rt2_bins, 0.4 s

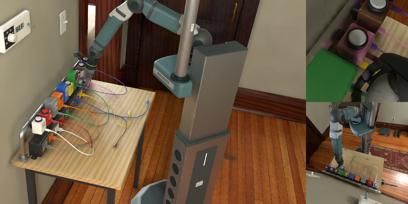R 460 453 128, -25 61 -75, 59 -52 -62, 0, tips 16 37 106, 19 56 108, 7 45 63. Base. Camera -1180 1057 1216, 69 -46 -55, -49 -86 11

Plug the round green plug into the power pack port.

0 126 126 128 128 128 128 255 128 128 128 128 128 128 128 128 128 128 128 128
